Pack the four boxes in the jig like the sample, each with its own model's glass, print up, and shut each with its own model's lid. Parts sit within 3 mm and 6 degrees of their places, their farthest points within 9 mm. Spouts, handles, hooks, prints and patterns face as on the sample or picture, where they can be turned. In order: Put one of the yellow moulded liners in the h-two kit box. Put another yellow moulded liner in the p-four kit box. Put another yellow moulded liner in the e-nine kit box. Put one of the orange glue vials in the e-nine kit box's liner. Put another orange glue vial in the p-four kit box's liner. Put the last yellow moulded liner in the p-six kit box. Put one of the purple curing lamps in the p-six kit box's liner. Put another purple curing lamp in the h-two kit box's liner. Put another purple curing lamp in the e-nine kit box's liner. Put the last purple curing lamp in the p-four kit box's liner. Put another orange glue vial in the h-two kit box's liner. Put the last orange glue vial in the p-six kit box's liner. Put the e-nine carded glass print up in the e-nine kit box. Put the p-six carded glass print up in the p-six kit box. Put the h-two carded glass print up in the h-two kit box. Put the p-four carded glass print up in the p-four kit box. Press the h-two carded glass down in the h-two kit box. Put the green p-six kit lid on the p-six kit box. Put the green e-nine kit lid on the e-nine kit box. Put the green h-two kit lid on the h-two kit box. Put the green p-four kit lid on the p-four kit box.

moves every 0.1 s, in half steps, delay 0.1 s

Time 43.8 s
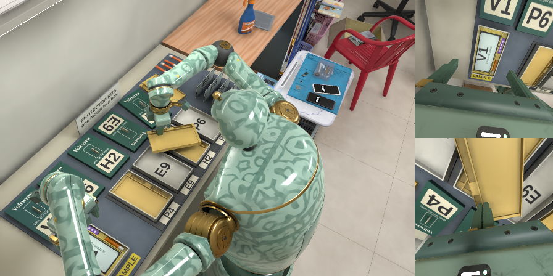C552 R484753450500600500528500404001e534701504 L440733346501600499551500586110e472702286

R501502464500536500500
R501504467500536500500e480518486
R500504469500538500500
R500504472500538500500
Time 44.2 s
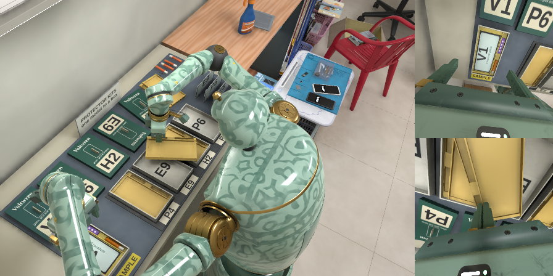C552 R484754443500600500499500400001e529703500 L440733346501600499551500586110e472702286

R502504470500538500500
R501506467500538500500
R500508466500538500500
R501508467499536502500
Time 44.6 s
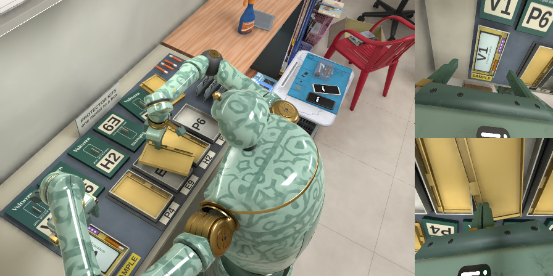C552 R484755436500600500470500405001e525706496 L440733346501600499551500586110e472702286

R501504474499530502500
R503502481498522499500
R501502490
R500500497500502500500
